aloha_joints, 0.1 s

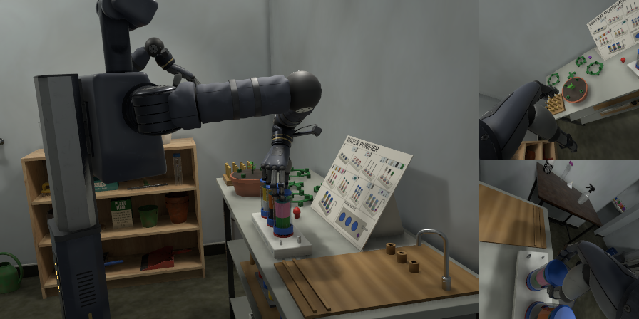R joints 96 29 -112 96 110 -104 -153, 434 -189 162, 0 0 -100, -79 -61 0, 51, tips 14 13 124, 24 79 126, 7 80 126, -10 40 66, -21 39 59. L joints 93 89 -53 120 96 -90 23, 403 378 427, 0 0 -100, -98 18 0, 96, tips 15 12 123, 21 -106 124, 4 -106 125, -13 -107 122, -28 -104 102. Torso joints 713. Base. Camera -261 -1140 502, 50 85 -20, 86 -51 -5
[1.615, 1.554, -0.927, 2.103, 1.677, -1.563, 0.403, 1.00, 0.015, 0.012, 0.123, 0.021, -0.106, 0.124, 0.004, -0.106, 0.125, -0.013, -0.107, 0.122, -0.028, -0.104, 0.102, 1.679, 0.511, -1.953, 1.670, 1.928, -1.815, -2.679, 0.54, 0.014, 0.013, 0.124, 0.024, 0.079, 0.126, 0.007, 0.080, 0.126, -0.010, 0.040, 0.066, -0.021, 0.039, 0.059, 0.713, 0.000, 0.000, 0.000]

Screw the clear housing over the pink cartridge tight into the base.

[1.615, 1.552, -0.927, 2.105, 1.676, -1.565, 0.406, 1.00, 0.015, 0.012, 0.123, 0.021, -0.106, 0.124, 0.004, -0.106, 0.125, -0.013, -0.107, 0.122, -0.028, -0.104, 0.102, 1.650, 0.570, -1.922, 1.603, 2.057, -1.753, -2.436, 0.36, 0.016, 0.031, 0.122, 0.023, 0.071, 0.124, 0.007, 0.071, 0.124, -0.010, 0.040, 0.063, -0.021, 0.039, 0.056, 0.713, 0.000, 0.000, 0.000]
